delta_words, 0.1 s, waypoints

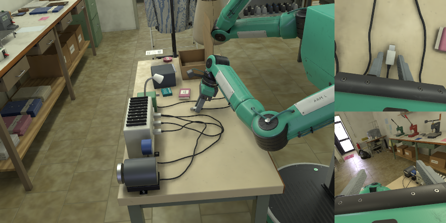R 235 216 1087, -49 7 -87, -87 6 50, 110. L 75 668 1092, -39 92 3, 8 0 100, 31. Camera 683, -4 53 85, 100 8 0

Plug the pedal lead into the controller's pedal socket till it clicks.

R right 0 L left 1 down 2 near 1 tipaway 0 close 31
